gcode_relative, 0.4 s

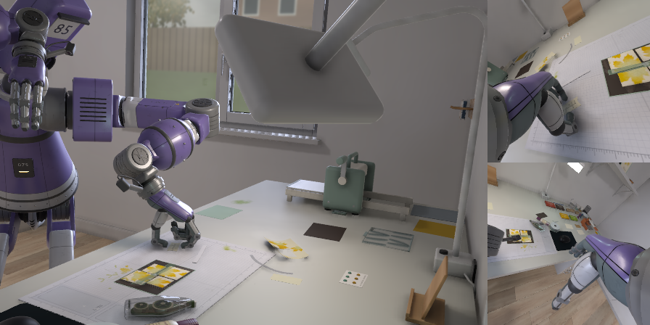R 414 71 275, 0 0 -100, 100 0 0, 96, tips 15 -12 123, 21 106 124, 4 106 125, -13 107 122. L 467 361 -3, 1 0 -100, -35 -94 0, 17, tips 17 -25 106, 17 -69 107, 6 -44 75, -10 -40 66. Camera 1402 173 364, -93 34 -16, 33 94 6

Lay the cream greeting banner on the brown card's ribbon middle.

T2 G91 G1 X0.0 Y0.2 Z4.7 A0.0 B0.0 C0.0 S14.7
T2 M100 (thumb) 0.2 -3.0 -0.9
T2 M100 (index) 0.6 2.3 -0.6
